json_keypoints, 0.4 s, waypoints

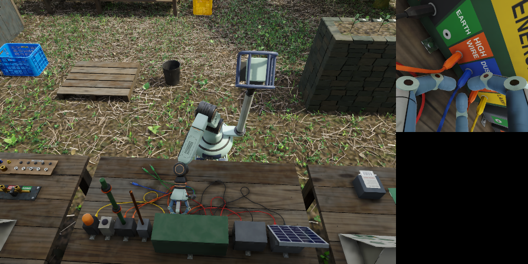R 676 -188 46, 82 -3 -57, 27 -86 43, 20, tips 0 -18 132, 16 9 133, -15 8 132. Base. Camera 1264 -62 1359, -67 -2 -74, -3 100 0
{"arm": {"points": [576.9, -184.9, 114.5, 670.2, -170.7, 37.8, 680.9, -205.1, 54.7], "thumb": [0.0, -18.5, 132.3], "index": [15.7, 9.0, 132.9], "middle": [-15.0, 8.3, 132.1]}, "base": [0.0, 0.0, 0.000]}

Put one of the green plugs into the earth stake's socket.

{"arm": {"points": [533.2, -200.0, 143.4, 624.2, -183.3, 62.8, 636.2, -227.8, 82.9], "thumb": [0.0, -21.8, 132.5], "index": [18.7, 11.0, 133.1], "middle": [-20.7, 12.8, 132.8]}, "base": [-0.2, 0.0, 0.000]}
